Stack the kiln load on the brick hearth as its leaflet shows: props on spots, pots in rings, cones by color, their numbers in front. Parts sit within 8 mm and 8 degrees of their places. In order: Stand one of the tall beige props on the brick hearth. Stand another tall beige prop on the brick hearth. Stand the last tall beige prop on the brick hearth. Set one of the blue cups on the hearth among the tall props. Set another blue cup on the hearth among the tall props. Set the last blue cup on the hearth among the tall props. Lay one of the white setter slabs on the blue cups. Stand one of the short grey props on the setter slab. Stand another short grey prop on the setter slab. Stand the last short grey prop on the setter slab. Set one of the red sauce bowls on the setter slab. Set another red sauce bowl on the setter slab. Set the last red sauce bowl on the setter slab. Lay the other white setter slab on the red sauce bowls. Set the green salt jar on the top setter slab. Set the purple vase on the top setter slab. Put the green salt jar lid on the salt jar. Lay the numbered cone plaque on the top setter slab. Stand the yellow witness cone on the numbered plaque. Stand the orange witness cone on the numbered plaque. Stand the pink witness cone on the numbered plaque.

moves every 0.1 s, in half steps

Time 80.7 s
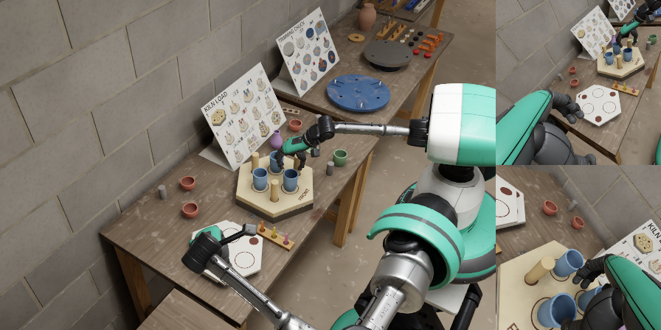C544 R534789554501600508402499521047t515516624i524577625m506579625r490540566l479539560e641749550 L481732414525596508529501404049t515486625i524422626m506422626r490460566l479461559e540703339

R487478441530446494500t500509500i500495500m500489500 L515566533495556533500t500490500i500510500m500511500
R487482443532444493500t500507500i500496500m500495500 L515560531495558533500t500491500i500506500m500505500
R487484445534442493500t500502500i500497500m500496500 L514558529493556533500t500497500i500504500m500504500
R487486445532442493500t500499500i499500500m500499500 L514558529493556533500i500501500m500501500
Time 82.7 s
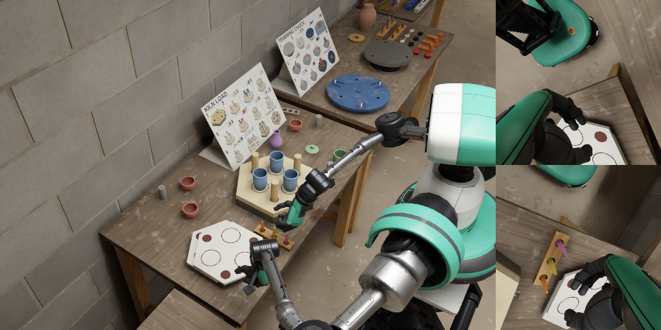C544 R520800503428553544517576437027t515526624i523568625m506568625r490540567l478539560e613742544 L491796444437563546434426512028t515475625i524432625m506432625r490460566l479461559e528724351

R493540468532444493500 L508564521495556533500e495522514
R493540468532442493500 L508566523493554531500
R493540466531442491500 L508576529492548529500
R491544465531446491500 L511588533494538523500
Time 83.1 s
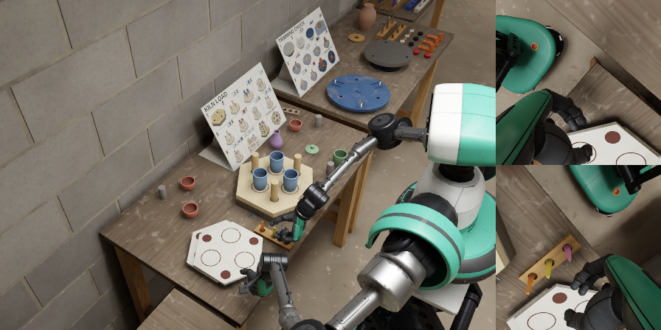C544 R518809495416549523542586470027t515526624i523568625m506568625r490540567l478539560e606741541 L493811450447552566462415537028t515475625i524432625m506432625r490460566l479461559e527730355

R489552459528454494500 L508586523497522512500
R488560457520464496500 L503572510500508504500
R493564468510480497500 L500544500
R497560484
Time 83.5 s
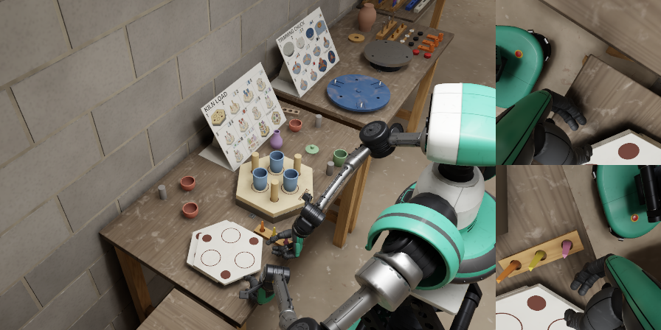C544 R515821487414550508550587495027t515526624i523568625m506568625r490540567l478539560e599744533 L494826454451550571472413541028t515475625i524432625m506432625r490460566l479461559e526739361

R500538496500498500500
hold
R502500500500500500500
hold
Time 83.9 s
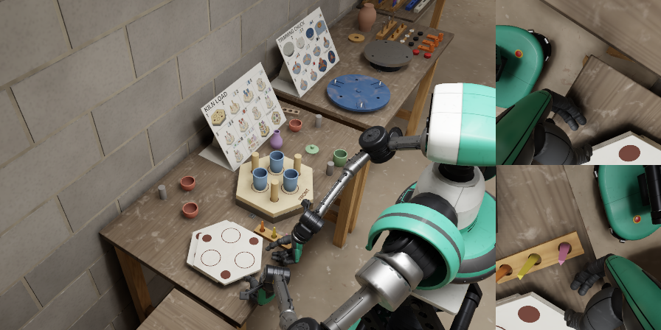C544 R515826486414550507550587496027t515526624i523568625m506568625r490540567l478539560e599746530 L494826454451550571471413541028t515475625i524432625m506432625r490460566l479461559e527739361

R498500500 L498500502
R484498501 L491498515
R468498505 L482496528
R458498506 L477496534
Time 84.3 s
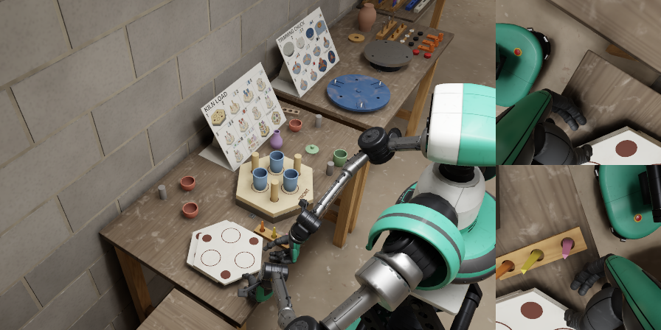C544 R512826487414550507550587496027t515526624i523568625m506568625r490540567l478539560e598746529 L492825457451550571471413541028t515475625i524432625m506432625r490460566l479461559e526740363

R458500506 L475498536
R460500503 L477500534
R464498503 L478500530
R478498502 L488498519
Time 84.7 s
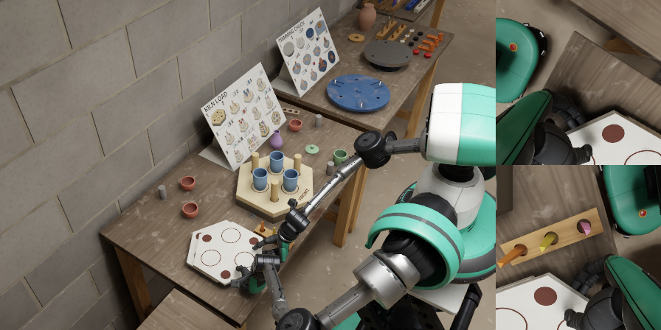C544 R503826487414550507550587496027t515526624i523568625m506568625r490540567l478539560e593746524 L487825464451550571471413541028t515475625i524432625m506432625r490460566l479461559e524743369

hold
L500500500
hold
Rt500503500i500498500m500498500 Lt500497500i500503500m500503500
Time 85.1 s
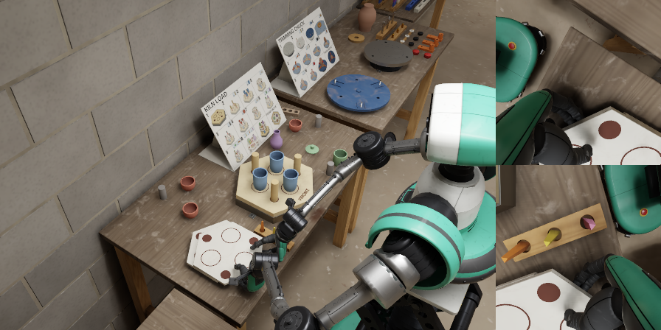C544 R502826488414550508550587496027t515526624i523568625m506568625r490540567l478539560e593746523 L486825465451550571471413541028t515475625i524432625m506432625r490460566l479461559e524743370

R500498500t500505500i500496500m500495500 L500498500t500494500i500505500m500505500
Rt500505500 Li500505500m500505500
Rt500505500i500496500m500495500 Lt500495500i500505500m500505500
Rt500504500i500496500m500495500 Lt500495500i500501500m500500499
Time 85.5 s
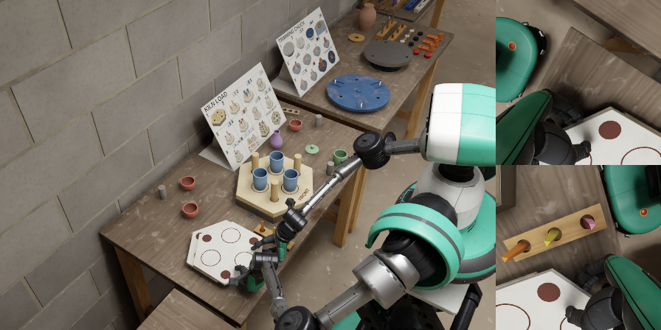C544 R502826488414550508550587496018t515531624i523564625m506563625r490540567l478539560e593745523 L486825465451550571471413541018t515469625i524436626m506436626r490460566l479461559e524743370

Rt500504500i500496500m500495500 Lt500495500
Rt500504500i500496500m500501500 L500496500t500495500
Rt500504500i500501500m500501499 Lt500495500
Rt500504500i500501500 Lt500495500
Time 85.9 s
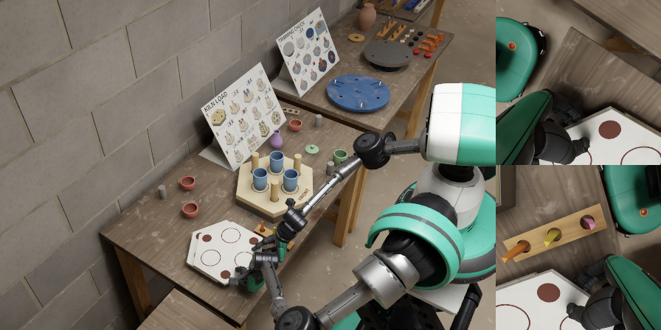C544 R502826488414550508550587496012t515535625i524562626m506562626r490540567l478539560e593745523 L486825465451550571471413541014t515463625i524435626m507434625r490460566l479461559e524743370

Rt499500500i500499500m500499500 Lt500495500m499500500
Rt501512495i499491497m499492497r500500498l501501498 Lt500495500m499500500
Rt503525489i498485495m499485494r500500497l501500497 Lt500493497i499506498m500504499
Rt504533483i497481493m499482491 Lt502481491i498513496m500511496r500499498l500499498
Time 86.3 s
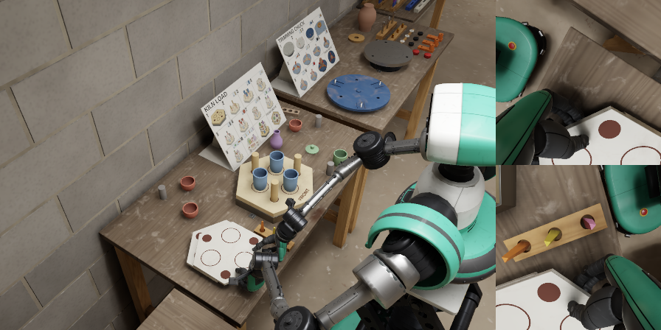C544 R502826488414550508550587496007t515538623i524561625m506561625r490540565l479539558e593745523 L486825465451550571471413541010t515460625i524435626m506434625r490460566l479461559e524743370

Ri497482493r500500497l501500497 Lt504470483i497519493m500517493r500500497l501500497
Rr500500497 Lt505468482i497520492m499517492
Rl501501497 Lr500500497l501500497
Rr500500497 L504498498t504471484r500500497
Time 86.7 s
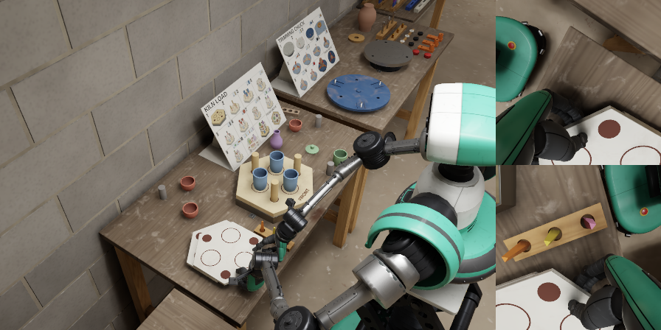C544 R502826488414550508549587495006t515540623i524560625m507560625r490540562l479539555e593746523 L486825465451550571471413540006t515457623i524437625m506436625r490460563l479461556e524743370

Ll500500498
Rr500501497l500500498 L502498498r500500497l500500498
hold
hold
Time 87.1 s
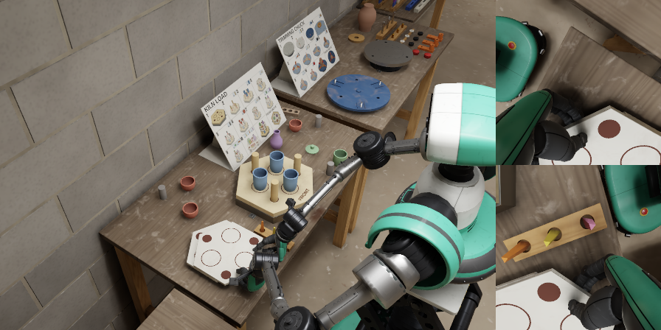C544 R502826488414550508549587495006t515540623i524560625m507560625r490540559l479540553e593746523 L487825465451550571471413540006t515457623i524437625m506436625r490460559l479461553e524743370

R500488500501500508500t504529485r500501498l500501499 L502486498504500504500r500499498l500499498
R502478500501500516500 L502478498513500509500
R502478502502500524500 L502478498519500514500
R502486502503500530500 L502484498524500518500i497519493r500499499l500499499
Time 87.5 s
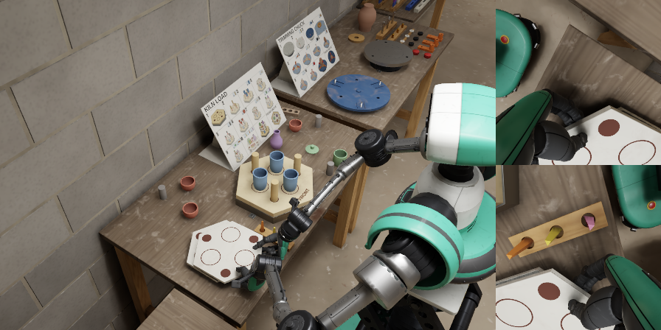C544 R502823488409540508540592496005t516540623i524559625m507560624r490541557l479541552e595746526 L486822465448541575477409533005t515457623i524437625m506437624r490459557l479460552e525742366

R502490502503500534500r500501499l500501499 L502488498528500520500
R504490500503500536500 L502490498530500522500
R504488500503500538500 L502486500532500523500r499499499l500499500
R502484498503500538500t504530484m498486494r499501499 L502482500532500523500
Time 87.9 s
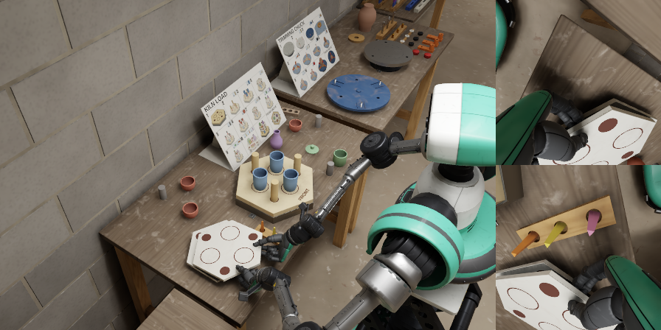C544 R502820488402516509516599498004t516539623i524558625m507558623r490542556l478542551e602751529 L486819465443516581491401513004t515458623i523438625m506439623r490458557l478459551e530744360

R502480498503500538500 L502478502532502523500t504469483i498517494m500512495
R502480498503500538500e528528496 L504476504532502521500
R502478498503500536500t504532483m500489495 L504476504532502521500
R502474496503500534500 L502474504530500520500t503467481i497515494m499510496r500499499
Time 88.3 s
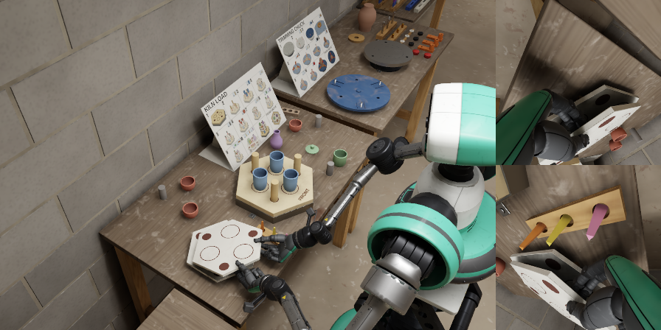C544 R502816488401493509493600500004t517538624i523558624m505556623r490543556l478542551e607757528 L486815465443493582504400495005t516460624i524440624m506440622r490458556l478458551e540752356

R500468496503500534500 L502468504528500520500
R500460498503500530500 L500460504524500518500
R500446498502500520500t501533482i497486494 L502450500515500513500t503466481i498513495m500510497
R498434498 L502436502
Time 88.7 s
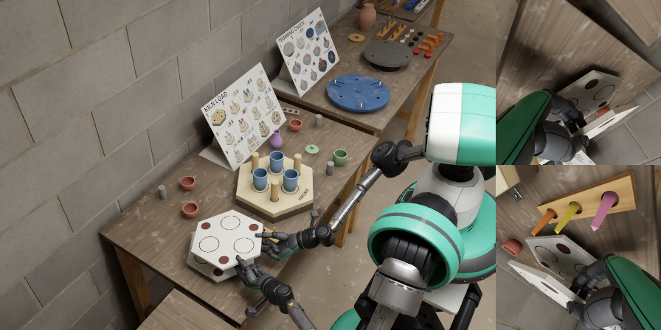C544 R503807488404473509473596502005t517537624i523557624m506558623r490543556l478542551e611759528 L487806464445473579515404478005t515460624i523441624m506440622r490457556l478458551e552759354

R496424500502500506500 L500424502
R498420500 L500420504504500502500
R498418500 L500420504
R500420500 L502422504
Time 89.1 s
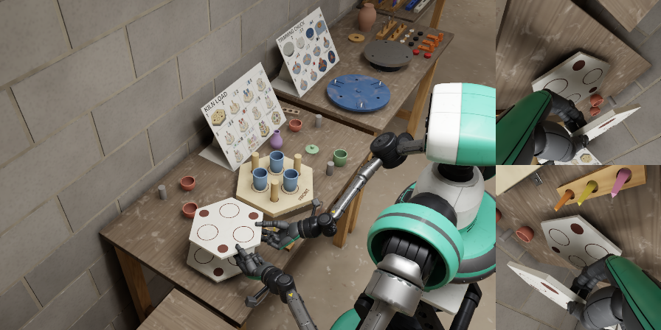C544 R502792488404472509472596502005t516538624i523557624m506558623r490543556l478542551e611754534 L486791464445472579516404477005t515460624i523440624m507439623r490457556l478458551e544748349

R500430500 L502432504
R500444498e493478515 L502446504
R498466498e493486509 L502470502
Lt503465481
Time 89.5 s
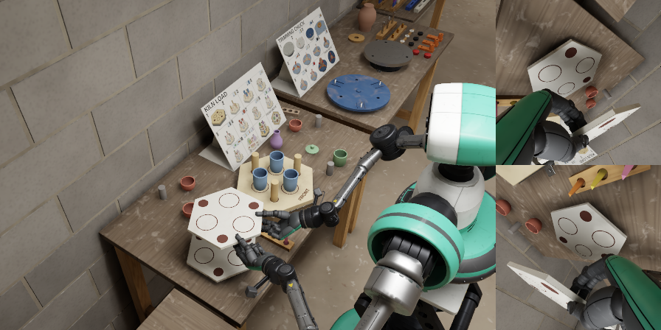C544 R502782488404472509472596502005t516538624i523557624m506558623r490543556l478542551e610749538 L487780464445472579516404477005t515460624i523440624m507439623r490457556l478458551e539740347

L500496502
hold
R500494500 L502496506
R509494513 L512496519
